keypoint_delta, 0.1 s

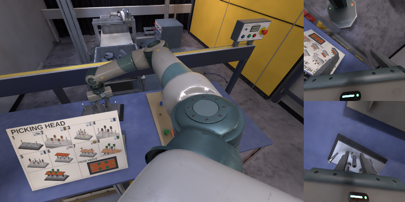R -285 666 580, 0 100 0, -91 0 -43, 44. L -464 357 -15, 0 100 0, -46 0 -89, 128. Base. Head -62 45. Camera 723, 0 70 71, 100 0 0

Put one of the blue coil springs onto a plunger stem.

R499492499 L500500500500500500500500500 B500500500
